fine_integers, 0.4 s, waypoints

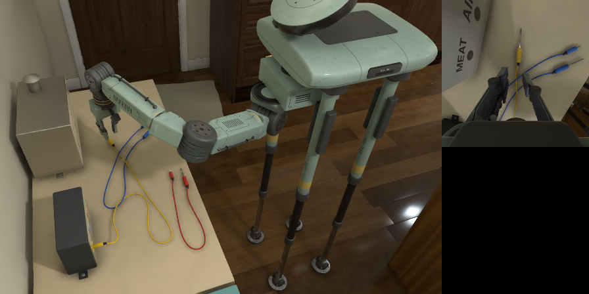R 752 -167 963, 3 -15 -99, -96 -30 2, 28. Base. Camera 780 910 1859, -28 -67 -69, -93 36 3
75237,-16716,96258,24417,-17990,1722,2778,0,0,0

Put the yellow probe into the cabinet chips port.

74857,-19534,93615,23638,-18835,1795,2778,7,3,-1
